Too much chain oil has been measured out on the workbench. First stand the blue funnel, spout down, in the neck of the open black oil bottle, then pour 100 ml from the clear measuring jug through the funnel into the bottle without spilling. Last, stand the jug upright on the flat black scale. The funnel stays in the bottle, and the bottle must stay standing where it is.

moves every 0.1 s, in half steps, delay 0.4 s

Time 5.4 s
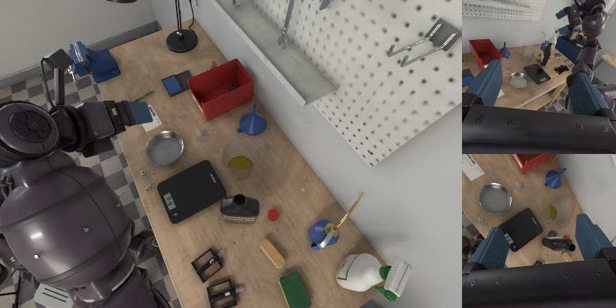C563 R447590317530574561591458505094e457614229 L329575370598507481482490402094e253646408

hold
R498494498e493492491 L499494496e492492497
R497482494502500500500e478472471 L497482492502500500500e478476487
R497468490502500498500e470450457 L496466487504500499500e467460475
R496456487502500498500e472436458 L496454487e464452467
R497450493502500500500e478428467 L499450494e467446465
R500454500e488432474 L500454500500500500500e473450466
R500456502e491436481 L500456502e478456467
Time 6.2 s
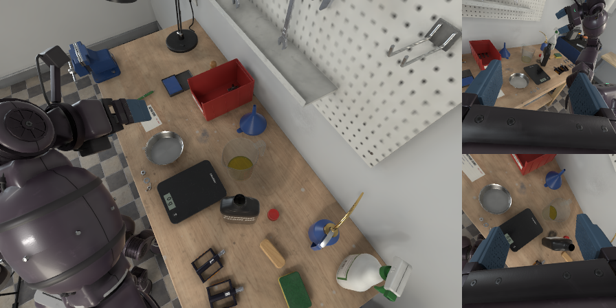C563 R446587316530573561591458505094e455611227 L329572369598507481482491402094e251644407

R500460500e494440483 L500460500e482460469
R500462500e496442485 L500462500e482462469
R502462502e498442486 L501462504e484460469
R501460504e497442490 L501462504e484458471
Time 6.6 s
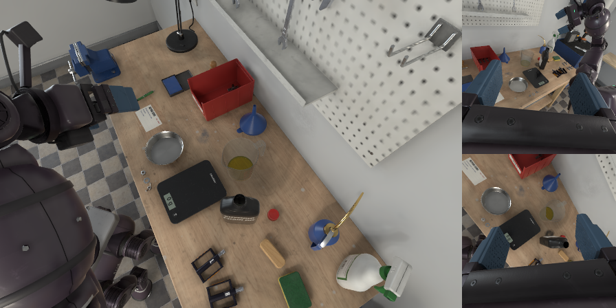C563 R446576314530572562591458504094e450597219 L328561367598507481481492402094e244632400

R502462502e499446492 L502464502e486462474
R499462504e501446494 L501462504e487458476
R501462504e501444494 L501462506498500502500e487458476
R501462504498500500500e499444494 L501462506e485458476
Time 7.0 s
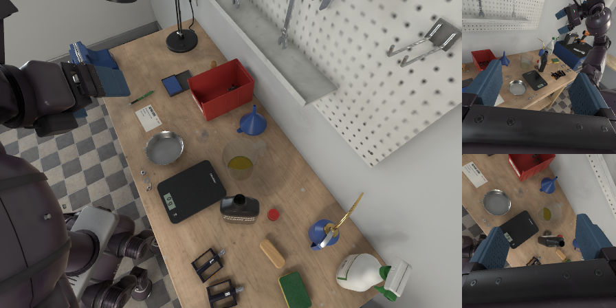C563 R446568314530572562591458505094e450583216 L328553367598507481481492402094e241623393

R501462504e499444496 L501464504e485456478
R501462506e498444498 L501464506e485456480
R501464506e495444493 L503466506498500500500e484458482
R501472504498500500500e491444489 L503474506e482462481
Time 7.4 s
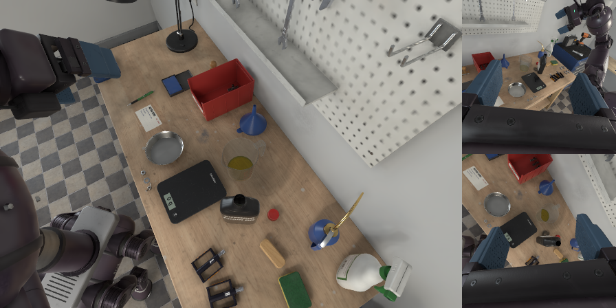C563 R446559315530572562591458505094e450571214 L328544368598507481481491402094e238614388

R501484504e488456488 L499484504e484474488
R499496504e489478492 L499496504e487486494
Re494496497 Le494494499
hold
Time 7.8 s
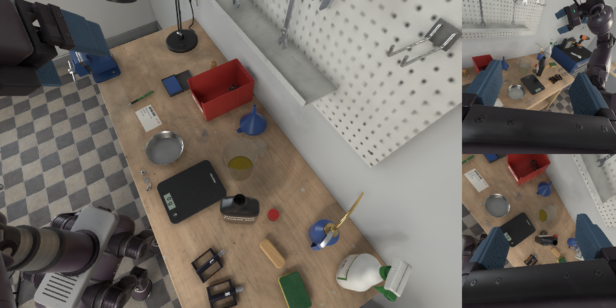C563 R446551316531573561591458505094e449559213 L329536369598507480481490402094e235604383

hold
hold
R503504505503500505500
R510514514509502511500
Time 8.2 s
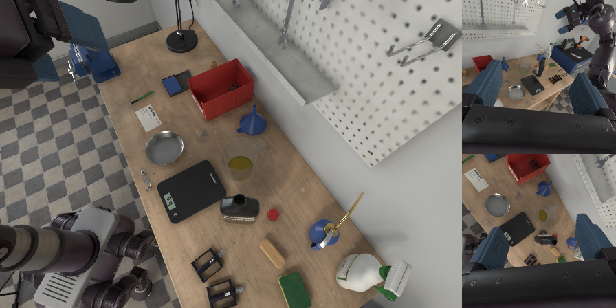C563 R446550317531574560591458505094e447553212 L329535370598507481481490402094e232601381

R517526523515506522500
R524538532524508530500
R530548543531508539500
R535556549534510545500
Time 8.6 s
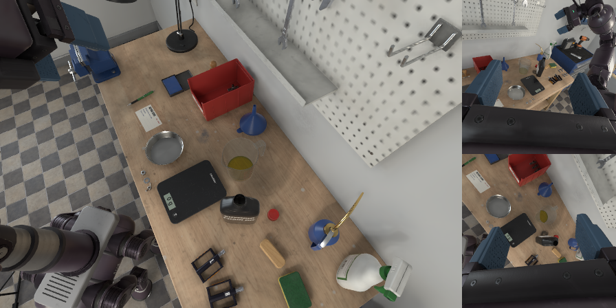C563 R447551318529573562592460504094e447553211 L329535370598507481481490402094e232601381

R539560554536512547500
R539560554538512548500
R539558552538512548500
R539556550536512545500
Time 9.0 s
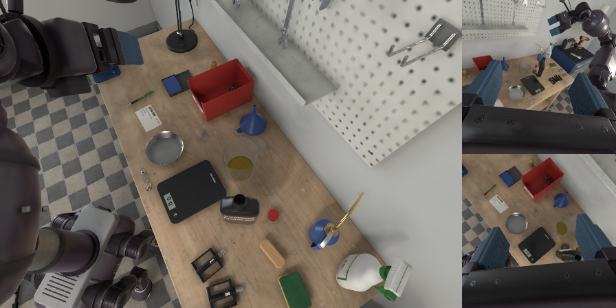C563 R452560325515566574599485493094e446554209 L329535370598507481481490402094e232601381

R540556548535512537500
R540558546535512527500
R541558540530514514500
R542556534526516502500
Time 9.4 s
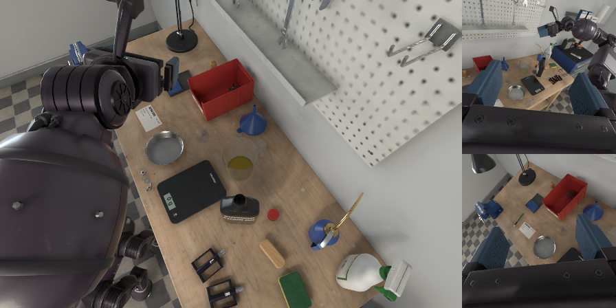C563 R461573337502547588596524485094e448557210 L329535370598507481481490402094e232600381

R539554528523516491500
R535550523520514487500
R535550523519516482500
R541556526521520477500
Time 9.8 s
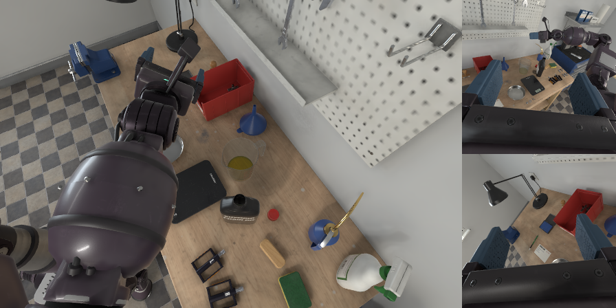C563 R470585346505525597588544484094e454560216 L329535370598507481481490402094e232600381

R547566527522524473500
R548572529522526471500
R546574531520528473500
R542580532514530476500
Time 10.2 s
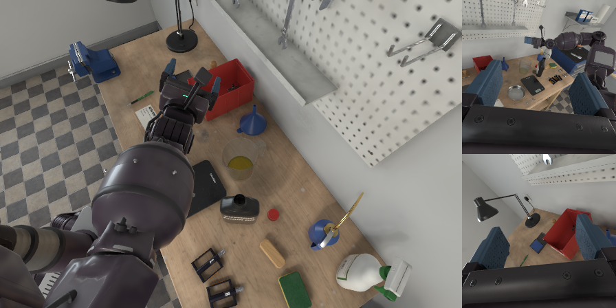C563 R478597352519508598591537480094e458559226 L329535370598507481481490402094e232600381

R537584536506534483500e529570583
R533590539497536492500
R526590542490538501500
R521594539485538506500
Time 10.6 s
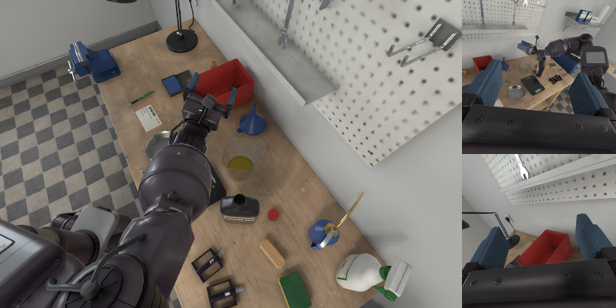C563 R488613358538488592591521465094e466571240 L329535370598507481481490402094e232600381

R519592539481538509500
R518594541480540511500
R516596541480542511500e487562591
R516596541480542511500
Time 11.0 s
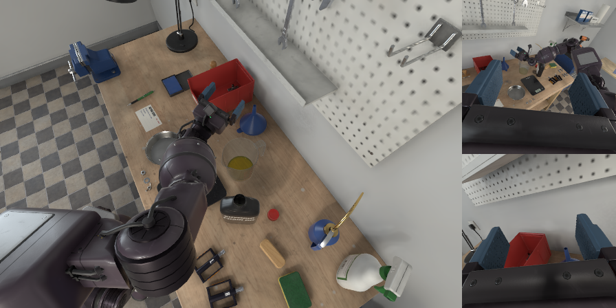C563 R495633366561489579579515441094e471586257 L329535370598507481481490402094e232600381

R515588536482538512500
R512576530484532510500 L500500500
R509556523489526509500
R506536517493518505500
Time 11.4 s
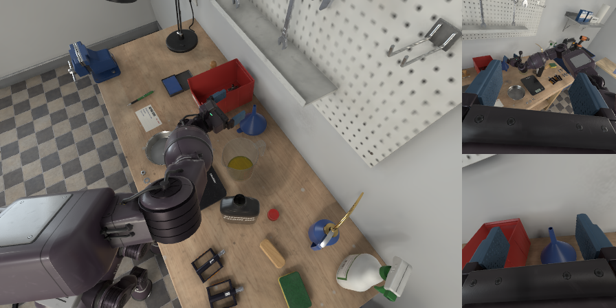C563 R499655374582504557557508418094e470601275 L329535370598507481481490402094e232600381

R505520511495510503500
hold
hold
hold
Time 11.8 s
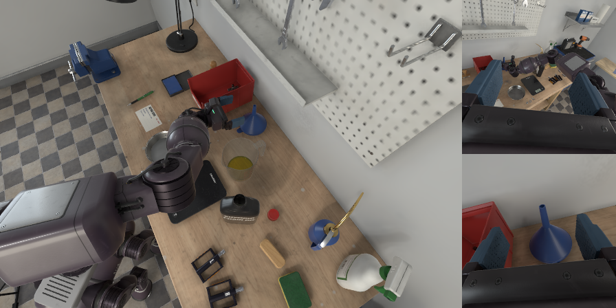C563 R502670380592515536537501407094e464613291 L329535370598507481481490402094e232600381

hold
R500500500
R500500500500500500460
R508506501501500496460
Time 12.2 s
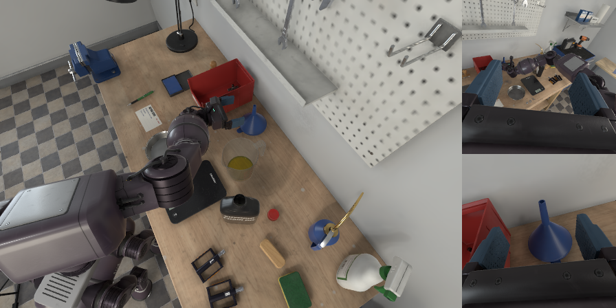C563 R502672381593516534534500406094e462615294 L329535370598507481481490402094e232600381

R518512503501500494460
R531522506503500490500
R543526510506500489467
R547526511503500490500
R549520511501500492500
R543514512
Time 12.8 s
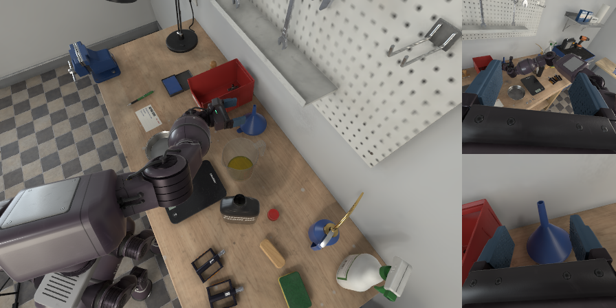C563 R504673381593514534534500406079e462617295 L329535370598507481481490402094e232600381

R537510511
R527504510
R517502506
hold
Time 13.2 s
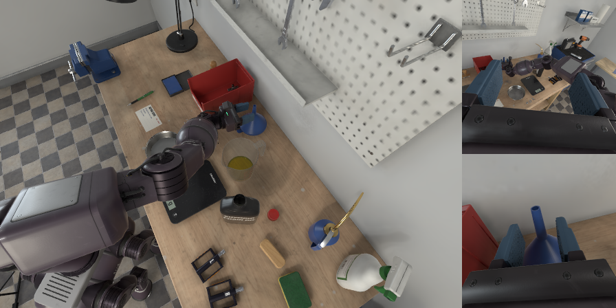C563 R515678384594505534534500406046e457624300 L329535370598507481481490402094e232600381

hold
hold
hold
R500500500500500500460
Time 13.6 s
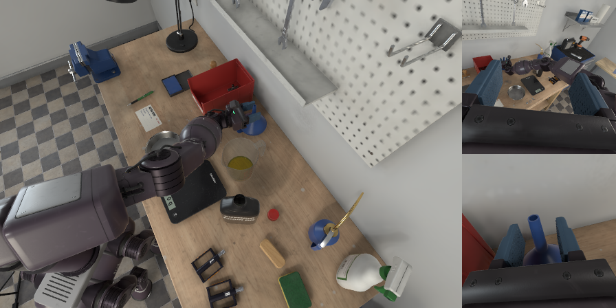C563 R520679386594505534534500406046e454627303 L329535370598507481481490402094e232600381

R500500500500500500460
R500500500500500500460
R500500500500500500461
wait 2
R500496500
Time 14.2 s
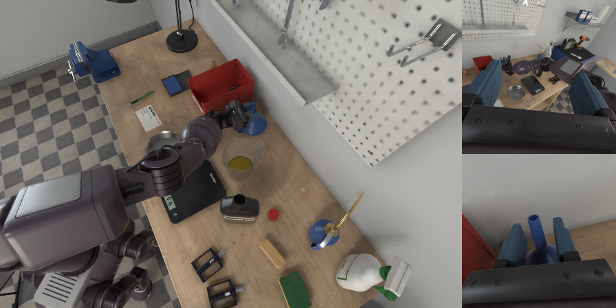C563 R520679386594505534534500406032e454627304 L329535370598507481481490402094e232600381

R498486500
R494470497
R491452495500498500500e527458482
R487434492496496497500
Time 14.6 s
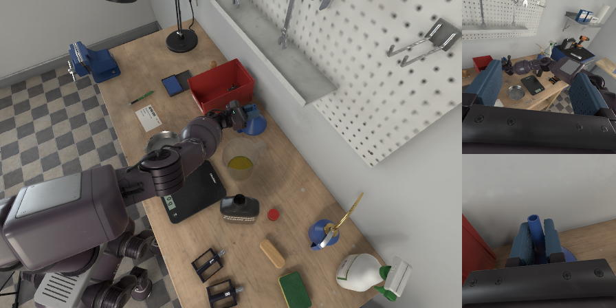C563 R520679386594505534534500406017e454627304 L329535370598507481481490402094e232600381

R484420488491496493500
R479418479482492487500
R474418470473486480500
R471422464465482475500
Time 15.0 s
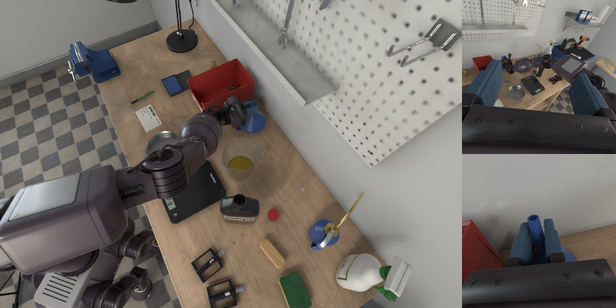C563 R519671385594505535535499406017e457621301 L329535370598507481481490402094e232600381

R469424461460480472500
R468426457456478470500
R468426457456476468500
R468428455454476467500
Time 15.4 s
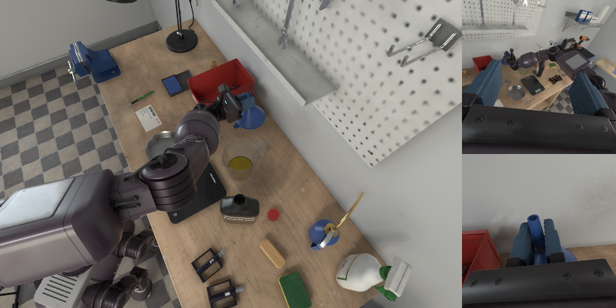C563 R513654380591501542541480411017e465607291 L329535370598507481481490402094e232601381

R468432455454478467500
R469436451456478466500
R472442443457478464500
R477450434459478460500
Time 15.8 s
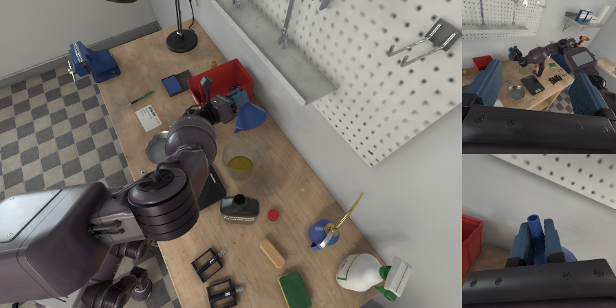C563 R506638370582498557546444431017e470591276 L329535370598507481481490402094e232601381

R485460423463480458500
R490468414466480455500
R493476408466480453500
R493482404468482453500
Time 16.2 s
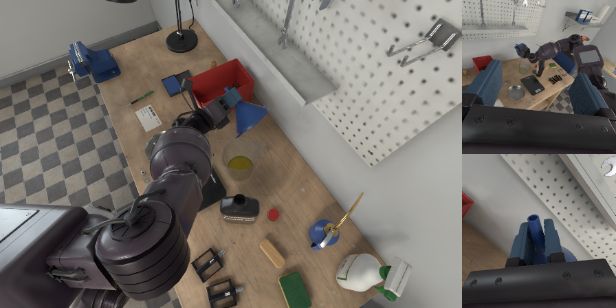C563 R500624359572499570536415461017e470578257 L329535370598507481481490402094e232601381

R494482402470482453500
R495484404472482454500e453466415
R497488407472482454500e450470422
R498492411474482454500e452470437
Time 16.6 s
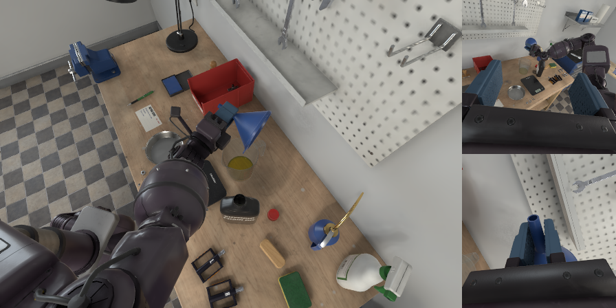C563 R497617340559496580508401489017e465569236 L329535370598507481481490402094e232601381

R500498417474484452500e458472454
R504504428479484451500e470478470
R507512438481484449500
R512522447483484447500
